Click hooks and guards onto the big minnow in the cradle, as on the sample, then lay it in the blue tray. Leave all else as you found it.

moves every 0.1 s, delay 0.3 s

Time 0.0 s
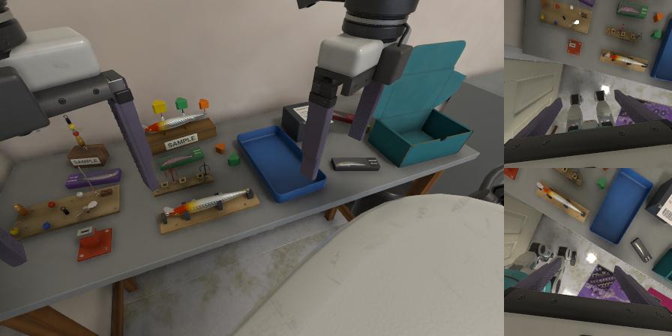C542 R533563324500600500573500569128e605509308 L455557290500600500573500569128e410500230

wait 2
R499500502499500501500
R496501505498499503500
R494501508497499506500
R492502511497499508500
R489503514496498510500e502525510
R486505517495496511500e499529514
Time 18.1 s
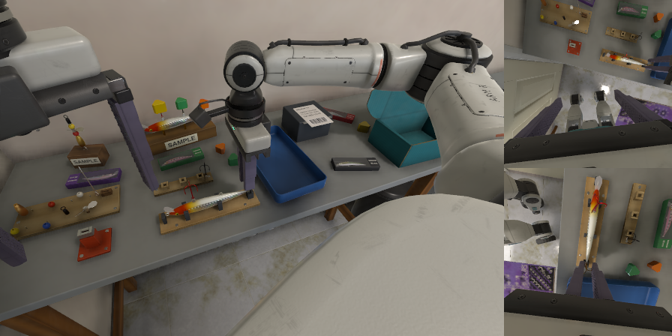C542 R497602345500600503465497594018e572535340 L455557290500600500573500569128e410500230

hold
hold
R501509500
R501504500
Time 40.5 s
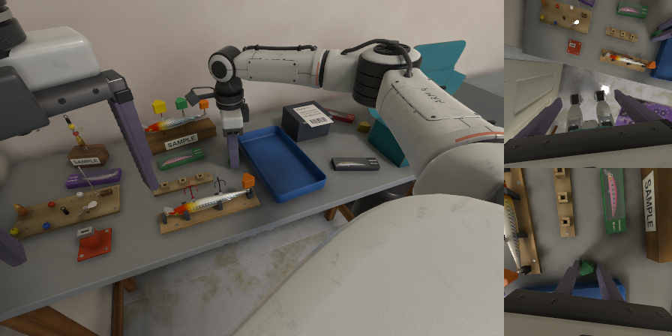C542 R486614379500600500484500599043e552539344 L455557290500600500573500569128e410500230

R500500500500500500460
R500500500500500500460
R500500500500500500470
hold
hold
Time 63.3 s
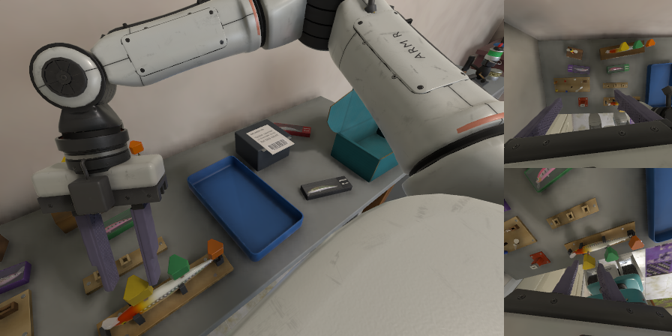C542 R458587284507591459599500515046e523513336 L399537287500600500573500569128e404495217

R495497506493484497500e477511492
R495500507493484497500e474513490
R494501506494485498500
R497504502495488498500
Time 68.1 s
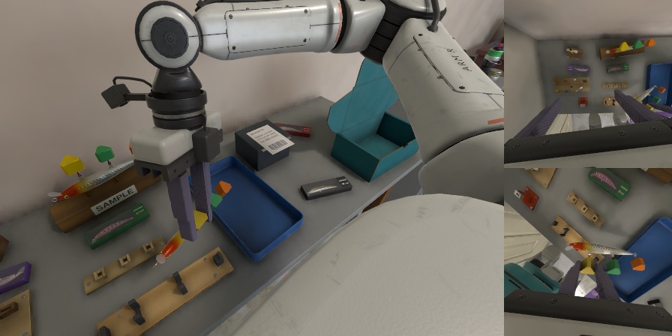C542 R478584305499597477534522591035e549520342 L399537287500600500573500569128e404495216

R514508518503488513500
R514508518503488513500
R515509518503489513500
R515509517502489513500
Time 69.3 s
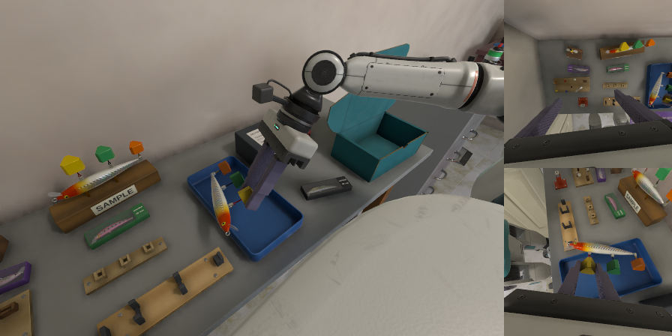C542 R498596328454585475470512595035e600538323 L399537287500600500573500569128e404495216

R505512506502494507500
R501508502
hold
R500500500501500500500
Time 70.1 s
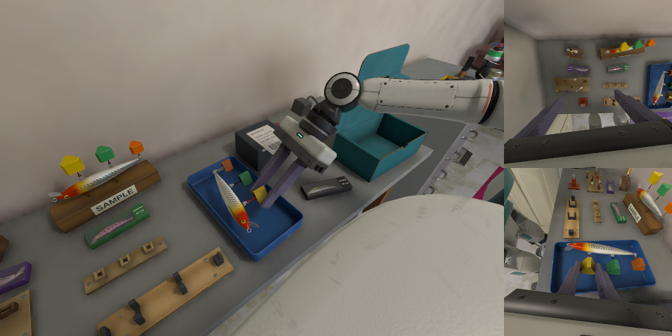C542 R503602334443576470454500589035e606540316 L399537287500600500573500569128e404495216

R500513499
R500517500
R500517501
R501515500
R500511500500500500500
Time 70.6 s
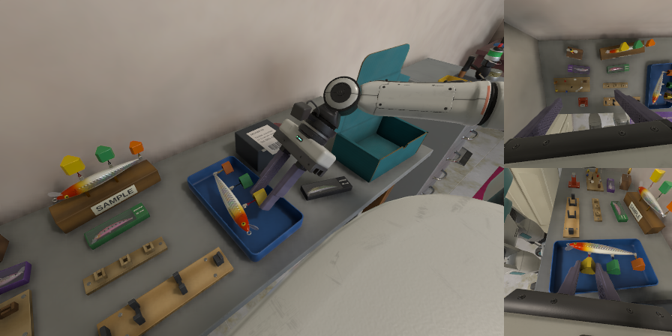C542 R503605333443576470454500589035e606540316 L399537287500600500573500569128e404495216

R500506500
hold
hold
R500501500500500500512
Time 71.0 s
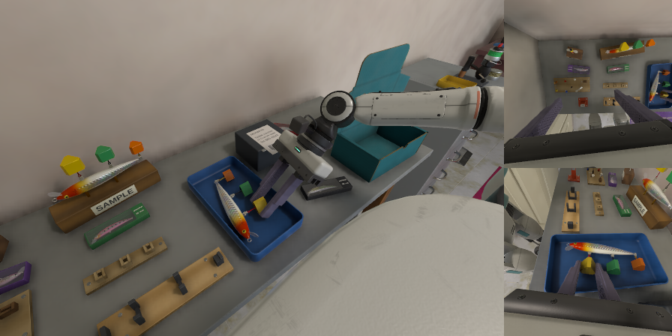C542 R503611334443576470454500589035e605540318 L399537287500600500573500569128e404495216

hold
hold
hold
hold
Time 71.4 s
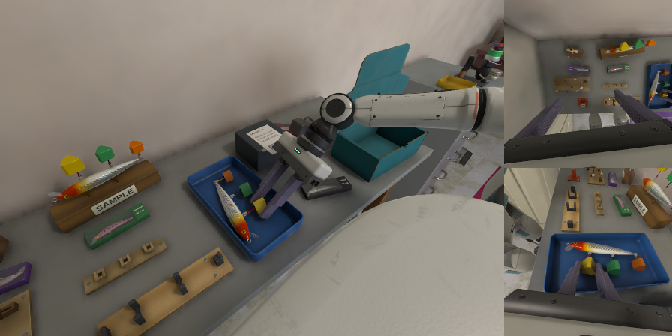C542 R503611334442576470454500589035e605540318 L399537287500600500573500569128e404495216

hold
hold
hold
R502491500
R503481501
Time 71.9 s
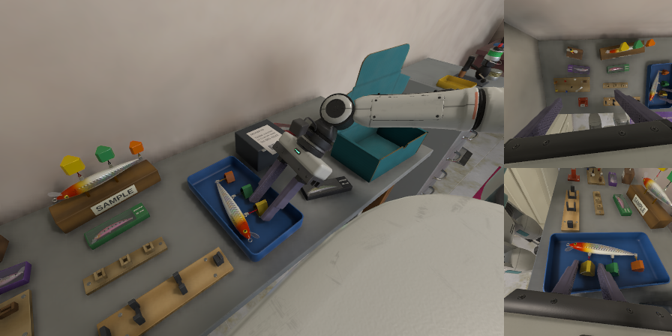C542 R503612334442576470454500589047e605540318 L399537287500600500573500569128e404495216

R506470503
R508463505
R510459506e504504492
R511460506e503505495
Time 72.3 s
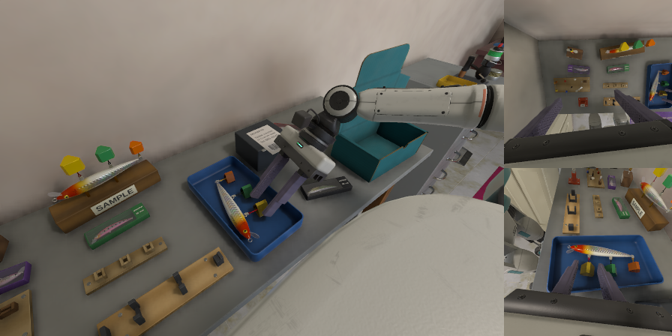C542 R504606334442576470454500589047e606540316 L399537287500600500573500569128e404495216

R511464506
R509471505
R506479503
R504486502
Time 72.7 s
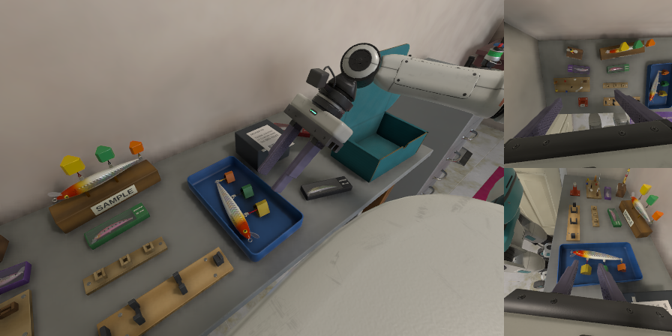C542 R508591336442576470454500589047e609541313 L399537287500600500573500569128e404495216

R502493501
hold
hold
R500500500
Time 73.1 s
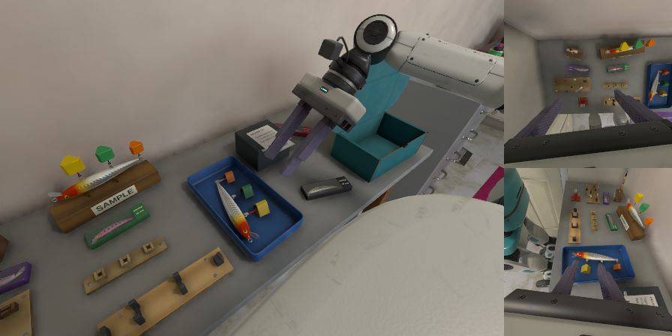C542 R511581338442576470454500589047e609541312 L399537287500600500573500569128e404495216

R500500500
hold
hold
hold
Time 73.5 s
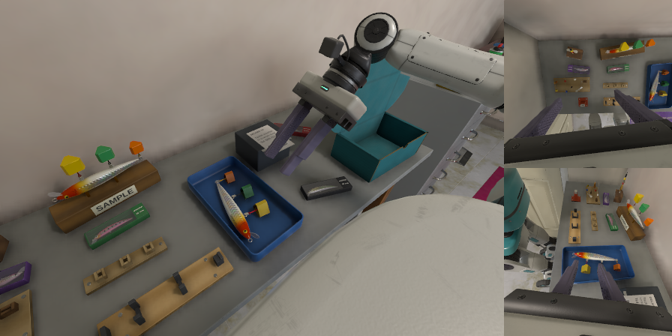C542 R512580338442576470454500589047e609541313 L399537287500600500573500569128e404495216

hold
hold
hold
hold
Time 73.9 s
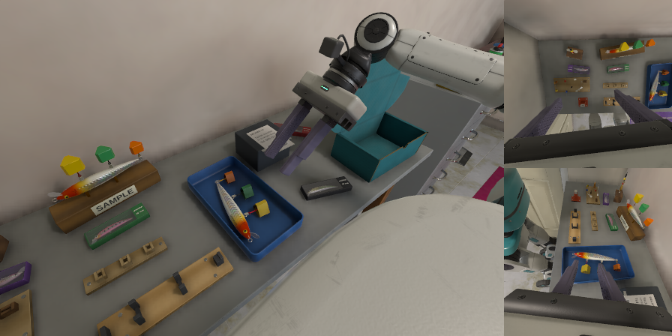C542 R512580338442576470454500589047e609541313 L399537287500600500573500569128e404495216

done
